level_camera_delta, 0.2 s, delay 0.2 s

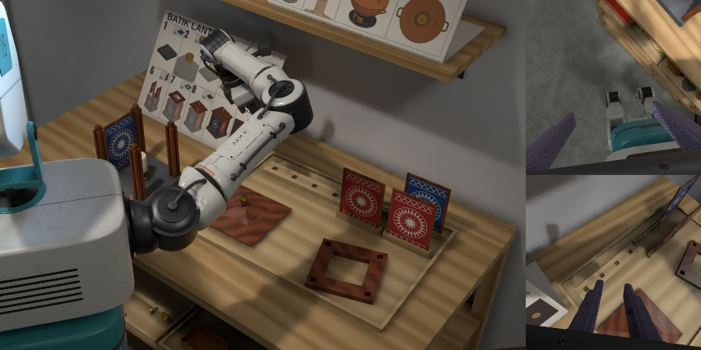R 37 985 1434, 49 87 5, 9 0 -100, 34. L -542 780 1068, 0 100 0, 97 0 25, 128. Base. Camera 1991, 1 61 79, 100 -1 0

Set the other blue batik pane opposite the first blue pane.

R596528479500528499500 L500500500 B500500500
